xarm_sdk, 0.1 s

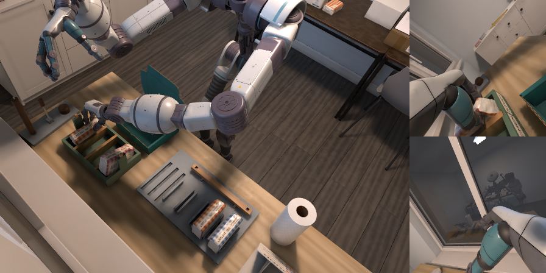R 819 -57 589, 9 82 -56, 99 -2 13, 119, tips 21 -14 152, 30 130 154, 6 130 155. L 742 -227 89, 28 -20 -94, 1 98 -20, 15, tips 20 -32 154, 34 -67 156, 9 -69 156. Camera 1156 614 1230, -51 -31 -81, -64 76 11
right.set_servo_cartesian([819.5, -56.8, 589.4, 166.9, -54.9, 99.4])
right.set_gripper_position(850)
right.move_thumb(21.3, -13.6, 151.9)
right.move_index(29.9, 129.6, 153.6)
right.move_middle(5.8, 130.3, 154.5)
left.set_servo_cartesian([742.3, -226.6, 89.0, -167.8, 15.9, -177.5])
left.set_gripper_position(109)
left.move_thumb(20.4, -32.0, 153.9)
left.move_index(34.2, -66.7, 155.6)
left.move_middle(9.4, -68.6, 155.8)

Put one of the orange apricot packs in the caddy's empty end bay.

right.set_servo_cartesian([819.4, -56.3, 589.3, 166.9, -54.9, 99.4])
right.move_thumb(21.2, -13.5, 151.9)
left.set_servo_cartesian([742.0, -225.2, 80.3, -168.4, 15.9, -177.6])
left.set_gripper_position(0)
left.move_thumb(21.4, -37.0, 152.9)
left.move_index(33.7, -67.3, 155.1)
left.move_middle(9.4, -68.1, 154.3)
